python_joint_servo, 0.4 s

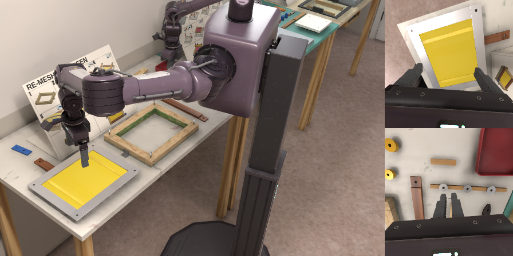R joints 95 71 -122 93 -62 1 -61, 432 -428 86, 0 1 -100, -13 -99 -1, 10. L joints 110 58 -126 106 -69 4 10, 451 304 166, 0 0 -100, 81 -59 0, 110. Torso joints 824. Base. Camera -221 1226 1131, 24 -76 -61, -93 -35 7
right.servo_j([1.656, 1.234, -2.131, 1.619, -1.088, 0.013, -1.063])
right.gripper.move(0.010)
left.servo_j([1.915, 1.014, -2.197, 1.855, -1.202, 0.078, 0.173])
left.gripper.move(0.110)
torso.move(0.824)
base.move(0.000, 0.000, 0.000)

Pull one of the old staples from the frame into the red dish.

right.servo_j([1.607, 1.160, -2.133, 1.227, -1.069, 0.188, -1.329])
right.gripper.move(0.000)
